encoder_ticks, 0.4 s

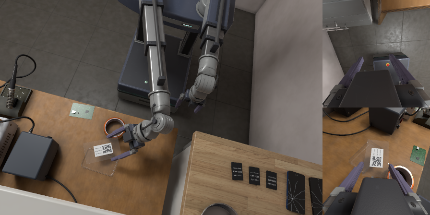R joints -18 163 162 -43 -82 82, 820 -93 52, 33 -60 -73, -88 -48 0, 77. L joints 0 41 58 0 -90 0, 549 171 -13, 0 0 -100, 0 -100 0, 80. Torso joints 486. Camera 986 -24 892, -41 8 -91, -21 96 18
1847,163,162,1560,1111,2980,77,2048,41,58,2048,1024,2047,80,486

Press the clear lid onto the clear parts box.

1850,204,204,1556,977,3123,64,2049,41,58,2048,1024,2047,80,486
